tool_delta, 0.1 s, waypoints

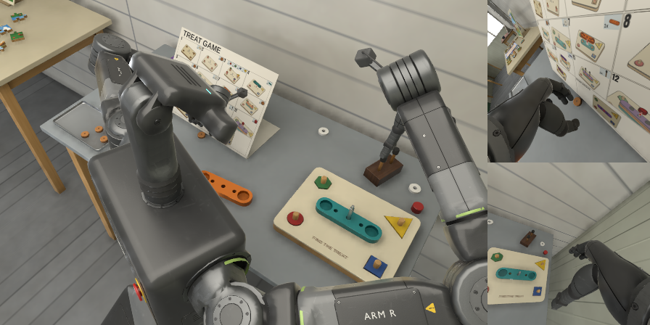R 321 551 531, 0 100 0, 85 0 52, 96, tips 15 -12 123, 21 106 124, 4 106 125, -13 107 122, -28 104 102. L -114 930 952, 0 100 -1, 53 -1 -85, 39, tips 15 -20 124, 24 -74 125, 6 -74 125, -10 -40 66, -21 -39 60. Base. Camera 1010, 1 76 65, 100 -1 0

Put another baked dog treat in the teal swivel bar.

R500500500500500500500 L493470501501501486499t500500500i500500500m500500500r500500499l501500499 B501499500
